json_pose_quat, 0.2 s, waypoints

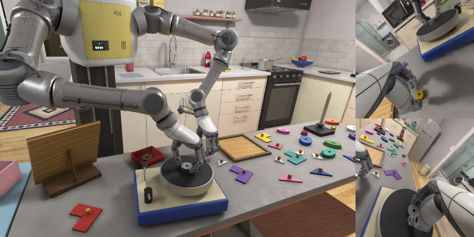R 649 -16 122, -2 0 -100, 80 61 -1, 29, tips 15 28 134, 25 72 135, 7 75 135, -11 69 131. L 526 213 34, 0 0 -100, -98 20 0, 36, tips 14 -25 134, 24 -77 135, 7 -77 135, -11 -77 131. Camera 1049 -419 504, -69 62 -37, 66 75 3
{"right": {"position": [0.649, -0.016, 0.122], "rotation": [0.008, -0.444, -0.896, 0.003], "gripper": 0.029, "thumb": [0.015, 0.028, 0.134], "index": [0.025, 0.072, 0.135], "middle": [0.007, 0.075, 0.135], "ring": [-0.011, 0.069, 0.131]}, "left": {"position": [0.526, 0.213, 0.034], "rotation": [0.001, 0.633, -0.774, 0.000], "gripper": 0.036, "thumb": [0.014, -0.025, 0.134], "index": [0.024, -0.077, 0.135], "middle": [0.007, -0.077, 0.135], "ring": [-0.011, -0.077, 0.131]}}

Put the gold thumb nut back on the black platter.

{"right": {"position": [0.650, -0.015, 0.118], "rotation": [0.008, -0.444, -0.896, 0.002], "gripper": 0.013, "thumb": [0.009, 0.064, 0.120], "index": [0.023, 0.050, 0.127], "middle": [0.007, 0.061, 0.129]}, "left": {"position": [0.526, 0.213, 0.030], "thumb": [0.014, -0.024, 0.134], "index": [0.024, -0.076, 0.136]}}
